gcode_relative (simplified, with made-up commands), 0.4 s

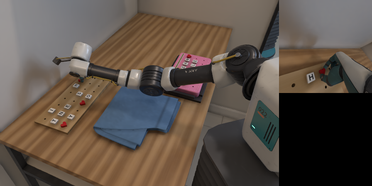R 524 -670 32, 0 -1 -100, 9 -100 1, 9, tips 15 29 124, 15 62 125, 6 44 71, -10 40 62, -21 40 56. Base. Camera 503 277 710, -21 -73 -65, -96 28 0

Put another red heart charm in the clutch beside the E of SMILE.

G91 G1 X-3.8 Y-1.9 Z40.0 A-0.4 B-0.1 C3.0 S0.0
M100 (middle) 0.1 0.2 -3.3
M100 (ring) 0.1 -0.1 -3.2
M100 (little) -0.6 0.6 -2.9
